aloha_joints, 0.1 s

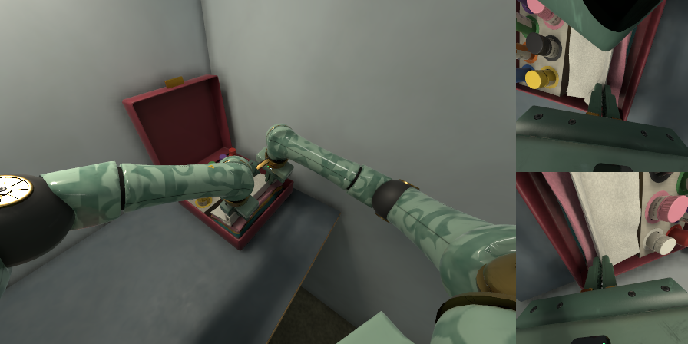R joints 54 39 -45 90 80 -108 -48, 581 -287 87, 30 -4 -95, 86 44 26, 4. L joints 99 -14 -115 69 100 -70 44, 505 -140 89, 32 -10 -94, -86 -43 -25, 4. Torso joints 318. Camera 150 -36 564, 68 -32 -66, -43 -90 0
[1.731, -0.252, -2.015, 1.198, 1.741, -1.215, 0.770, 0.04, 0.948, 0.673, -0.777, 1.576, 1.388, -1.888, -0.833, 0.04, 0.318]

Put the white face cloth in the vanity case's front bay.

[1.707, -0.263, -2.011, 1.199, 1.725, -1.231, 0.793, 0.01, 0.919, 0.691, -0.775, 1.597, 1.376, -1.866, -0.838, 0.02, 0.318]
